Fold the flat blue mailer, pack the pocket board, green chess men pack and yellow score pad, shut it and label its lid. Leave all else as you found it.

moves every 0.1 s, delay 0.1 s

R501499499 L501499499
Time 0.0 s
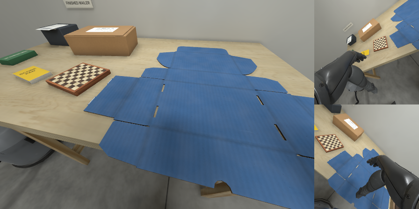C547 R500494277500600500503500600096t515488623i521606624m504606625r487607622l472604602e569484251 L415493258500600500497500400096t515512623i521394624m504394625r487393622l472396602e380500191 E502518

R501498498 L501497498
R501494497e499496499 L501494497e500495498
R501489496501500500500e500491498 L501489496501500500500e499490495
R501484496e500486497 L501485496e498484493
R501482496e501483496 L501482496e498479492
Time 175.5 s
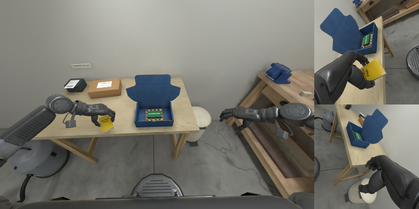C548 R595621324489599509423485562064t515507624i521586625m504586625r487587621l472589609e637549238 L430624329500600501415501447053t514493624i524426625m506425625r490457556l478459551e369585252 E499548

hold
hold
hold
hold
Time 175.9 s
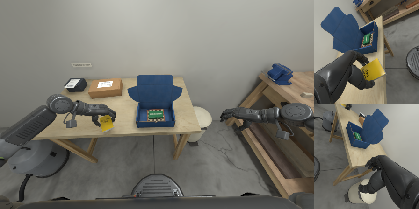C548 R596621323489599509423486562064t515507624i521586625m504586625r487587621l472589609e639549237 L431624328501600500415501447053t514493624i524426625m506425625r490457556l478459551e372585251 E499548

R500499500
hold
hold
hold
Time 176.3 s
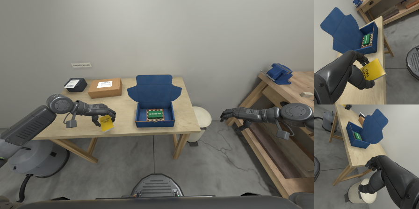C548 R596621323489599509423486562064t515507624i521586625m504586625r487587621l472589609e638549237 L431624328501600500415501447053t514493624i524426625m506425625r490457556l478459551e371585251 E499548

L524501511500506500500
L548503522500511500500
L565504529500515500500
L564504530500514500500
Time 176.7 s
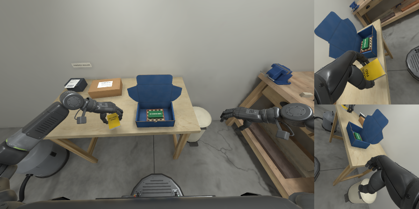C548 R596621324489599509423486562064t515507624i521586625m504586625r487587621l472589609e639549237 L443625334501600500411501455053t514493624i524426625m506425625r490457556l478459551e377591260 E499548

L564504529500515500500
L562504528501514500500t502480499i499509499
L561504527501514500500
L562504527501514499500
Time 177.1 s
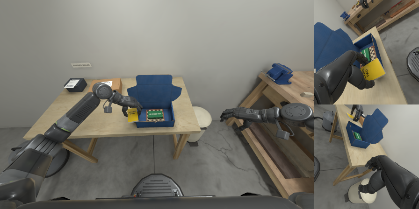C548 R596621323489599509423486562064t515507624i521586625m504586625r487587621l472589609e638549236 L468627345501600500403501474053t514493624i524426625m506425625r490457556l478459551e395599281 E499548

L561504527501514499500
L558506526501514499500
L542514521501510500500
L526523515501506500500
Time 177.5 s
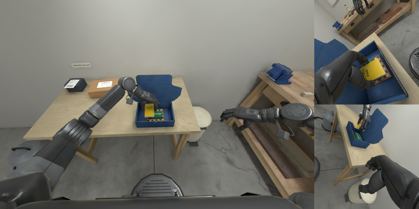C548 R596621323489599509423486562064t515507624i521586625m504586625r487587621l472589609e638549236 L491629356501600500400501493053t514493624i524426626m506425625r490457556l478459551e417598297 E499548

L510527507
L502523502500501499500
L498520499
L498517499
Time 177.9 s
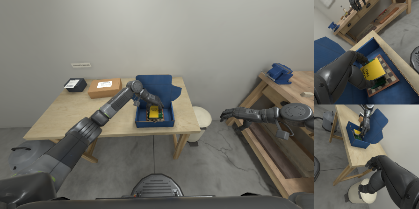C548 R595621323489599509423486562064t515507624i521586625m504586625r487587621l472589609e638549236 L496639359501600499400501497053t514493624i524426626m506425625r490457556l478459551e427599299 E499548

L499511499
L499504499501500500500
hold
hold
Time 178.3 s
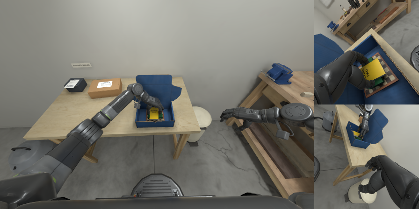C548 R596621323489599509423486562064t515507624i521586625m504586625r487587621l472589609e638549236 L496643359501600500400501497053t514493624i524426626m506425625r490457556l478459551e427600299 E499548

hold
R497498501501500500500
R494496504503500502500
R488492509506499504500
R483488515509499506500
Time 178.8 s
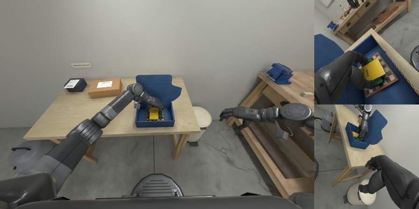C548 R594620325487599511423483561064t515507624i521586625m504586625r487587621l472589609e638549237 L495643359501600500400501497053t514493624i524426626m506425625r490457556l478459551e427600299 E499548

R478483520511499507500
R474480524514500509500
R473476527516502510500
R473474531517504510500
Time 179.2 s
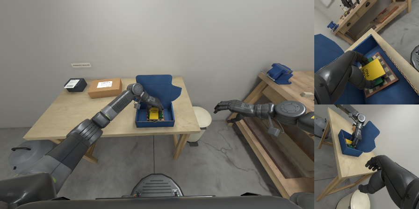C548 R585614333477594527425465557064t515507624i521586625m504586625r487587621l472589609e638552239 L495643359501600500400501497053t514493624i524426626m506425625r490457556l478459551e427601298 E499548

R475472533517506510500
R477472533517508509500
R481473532515511508500
R485477531512513507500
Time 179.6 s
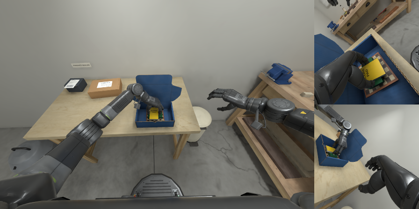C548 R576603347469581549436444552064t515507624i521586625m504586625r487587621l472589609e638555244 L495643359501600500400501497053t515493624i524426626m506425625r490457556l478459551e427600298 E499548

R489484528508515505500 L499500499
R492492524504515503500
R492499519499514501500e496518514
R492506513494512499500e495519514
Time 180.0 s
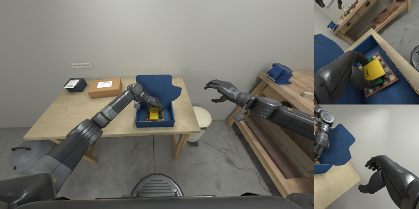C548 R572598358475575562451435558064t515507624i521586625m504586625r487587621l472589609e637561250 L495643359501600500400501497053t514493624i524426626m506425625r490457556l478459551e427600298 E499548

R489514505490509497500e495517513
R487520497487505496500e494516513
R484522491485502495500e495515511
R481523485484498495500e495515509
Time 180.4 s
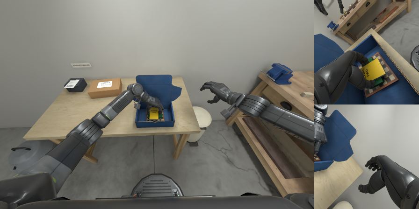C548 R569605360484584552455447572064t515507624i521586625m504586625r487587621l472589609e635568255 L496643359501600500400501497053t515493624i524426626m506425625r490457556l478459551e427600298 E499548

R479522480484495495500e495512509
R478519477485492496500e495512507
R478515476486490496500e495511507
R479512476488490497500e495510506
